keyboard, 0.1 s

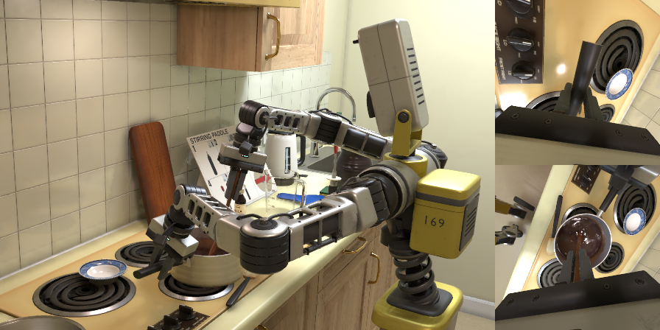R -22 437 1396, -23 97 -8, -95 -25 -19, 9. L -186 581 1247, -37 91 20, -77 -41 49, 23. Base. Camera 673, 1 25 97, 100 -4 0

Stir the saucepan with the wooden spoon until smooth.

R> d10 r1 w17 i2 l1 x9 L> x6
